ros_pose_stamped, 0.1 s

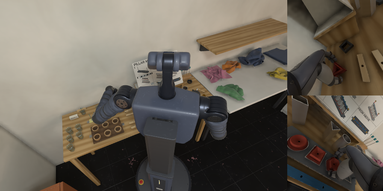R 491 -97 31, 2 0 -100, 80 59 1, 43, tips 15 16 124, 24 74 125, 6 74 124, -10 42 56, -22 42 51. L 444 445 18, 0 0 -100, -84 54 0, 58, tips 15 -10 124, 24 -83 125, 6 -83 125, -10 -40 66, -22 -39 60. Base. Camera -448 -58 1097, 65 23 -72, 24 -97 -8
right_pose: {position: {x: 0.4906, y: -0.0967, z: 0.0310}, orientation: {x: 0.450, y: 0.893, z: 0.003, w: 0.011}}
right_gripper: {position: 0.0427}
right_thumb: {thumb_x: 0.0151, thumb_y: 0.0163, thumb_z: 0.1244}
right_index: {index_x: 0.0237, index_y: 0.0740, index_z: 0.1247}
right_middle: {middle_x: 0.0063, middle_y: 0.0740, middle_z: 0.1244}
right_ring: {ring_x: -0.0100, ring_y: 0.0425, ring_z: 0.0561}
right_little: {little_x: -0.0218, little_y: 0.0416, little_z: 0.0510}
left_pose: {position: {x: 0.4440, y: 0.4445, z: 0.0181}, orientation: {x: -0.479, y: 0.878, z: -0.001, w: 0.002}}
left_gripper: {position: 0.0579}
left_thumb: {thumb_x: 0.0147, thumb_y: -0.0102, thumb_z: 0.1244}
left_index: {index_x: 0.0237, index_y: -0.0830, index_z: 0.1251}
left_middle: {middle_x: 0.0064, middle_y: -0.0833, middle_z: 0.1252}
left_ring: {ring_x: -0.0098, ring_y: -0.0403, ring_z: 0.0660}
left_little: {little_x: -0.0216, little_y: -0.0392, little_z: 0.0596}
base: {forward: 0.0000, left: 0.0000, turn_left: 0.000}

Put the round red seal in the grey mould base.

right_pose: {position: {x: 0.4898, y: -0.0975, z: 0.0252}, orientation: {x: 0.450, y: 0.893, z: -0.001, w: 0.006}}
right_gripper: {position: 0.0280}
right_thumb: {thumb_x: 0.0171, thumb_y: 0.0403, thumb_z: 0.1194}
right_index: {index_x: 0.0220, index_y: 0.0648, index_z: 0.1231}
right_middle: {middle_x: 0.0061, middle_y: 0.0652, middle_z: 0.1226}
right_ring: {ring_x: -0.0101, ring_y: 0.0427, ring_z: 0.0560}
right_little: {little_x: -0.0214, little_y: 0.0415, little_z: 0.0512}
left_pose: {position: {x: 0.4448, y: 0.4438, z: 0.0164}, orientation: {x: -0.479, y: 0.878, z: 0.000, w: 0.001}}
left_gripper: {position: 0.0575}
left_thumb: {thumb_x: 0.0148, thumb_y: -0.0109, thumb_z: 0.1243}
left_index: {index_x: 0.0236, index_y: -0.0831, index_z: 0.1251}
left_middle: {middle_x: 0.0063, middle_y: -0.0830, middle_z: 0.1251}
left_ring: {ring_x: -0.0099, ring_y: -0.0402, ring_z: 0.0656}
left_little: {little_x: -0.0211, little_y: -0.0392, little_z: 0.0592}
